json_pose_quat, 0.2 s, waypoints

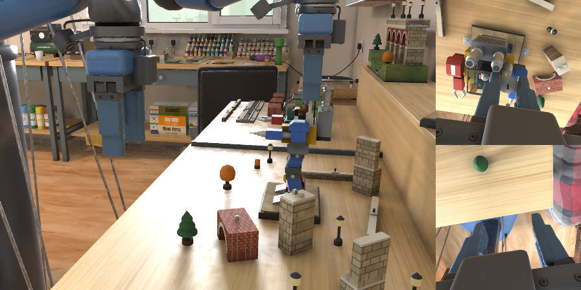R 298 -221 978, 0 0 -100, 0 -100 0, 60. L 547 -33 1021, 0 0 -100, 0 -100 0, 23. Base. Camera 540 -748 1138, -20 94 -29, 98 20 0
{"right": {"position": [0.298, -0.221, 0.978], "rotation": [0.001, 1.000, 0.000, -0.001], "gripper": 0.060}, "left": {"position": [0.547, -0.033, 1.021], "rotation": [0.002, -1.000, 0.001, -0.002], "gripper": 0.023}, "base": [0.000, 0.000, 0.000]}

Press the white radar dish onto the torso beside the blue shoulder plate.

{"right": {"position": [0.299, -0.221, 0.978], "rotation": [0.001, 1.000, 0.000, -0.002]}, "left": {"position": [0.547, -0.033, 1.022], "rotation": [0.001, -1.000, 0.001, 0.003], "gripper": 0.000}}
